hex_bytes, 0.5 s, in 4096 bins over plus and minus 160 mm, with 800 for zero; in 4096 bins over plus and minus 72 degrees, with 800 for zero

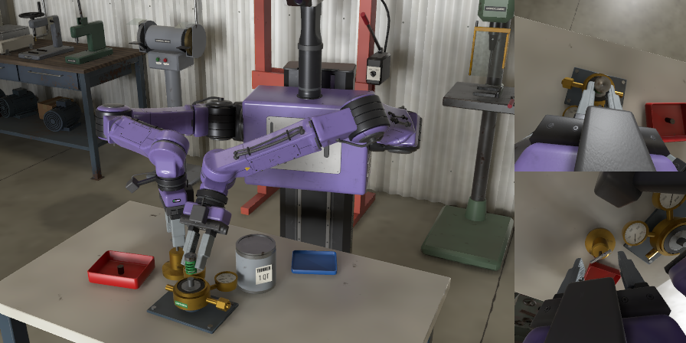R -203 693 1253, 0 100 0, 31 0 -95, 63. L -146 685 1113, -26 76 -59, -91 0 41, 23. Base. Camera 1607, -1 39 92, 100 2 0

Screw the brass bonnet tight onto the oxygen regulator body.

7FE80B7FD7F77FD2215327F280581D800800800FFF800800800
